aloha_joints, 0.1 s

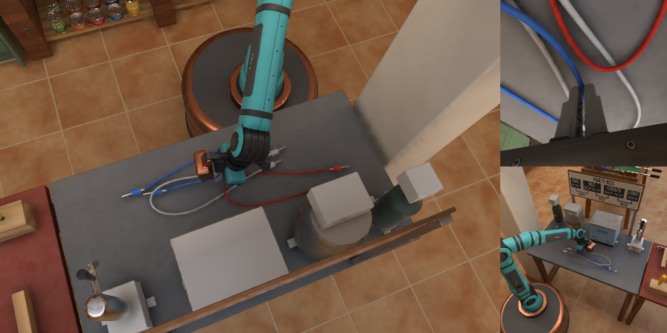R joints 45 -3 118 -22 60 80, 400 -444 36, -15 -31 -94, 91 -42 -1, 5. Camera 723 -667 1161, -25 26 -93, 59 80 7
[0.786, -0.061, 2.065, -0.390, 1.048, 1.401, 0.04]

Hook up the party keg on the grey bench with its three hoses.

[0.732, -0.085, 2.115, -0.385, 1.031, 1.423, 0.00]
